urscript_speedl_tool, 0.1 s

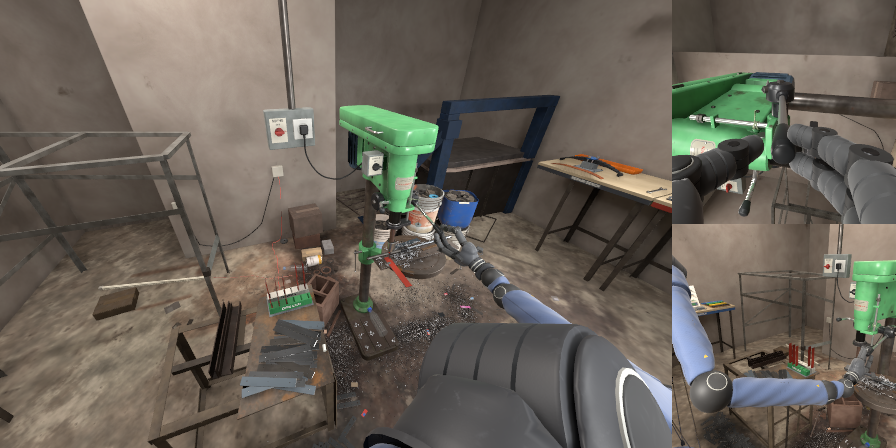R 461 632 922, -46 -20 86, -10 98 17, 23, tips 0 -31 176, 15 13 178, -15 17 178. Base. Head -45 32. Camera 1084, 0 53 85, 100 0 0

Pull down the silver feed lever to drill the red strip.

speedl(in_tool([-0.039, 0.027, -0.146, -0.03, -0.03, 0.02]), a=5)
rq_move(242)
set_thumb([0.000, 0.045, -0.011])
set_index([0.000, -0.072, -0.010])
set_middle([0.000, -0.059, -0.009])
set_base([0.000, 0.000, 0.00])
set_head([0.00, 0.00])
